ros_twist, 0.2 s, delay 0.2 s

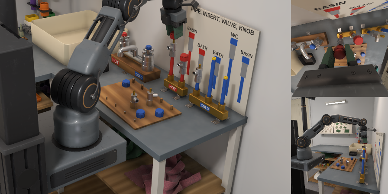R 636 208 1015, 21 1 -98, 1 -100 -1, 32. Base. Camera -546 -1057 1667, 56 67 -48, 79 -62 5

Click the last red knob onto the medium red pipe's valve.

twist: {linear: {x: -0.004, y: 0.003, z: -0.006}, angular: {x: 0.00, y: 0.00, z: 0.00}}
gripper: {position: 0.021}
cmd_vel: {linear: {x: 0.000, y: 0.000}, angular: {z: 0.00}}
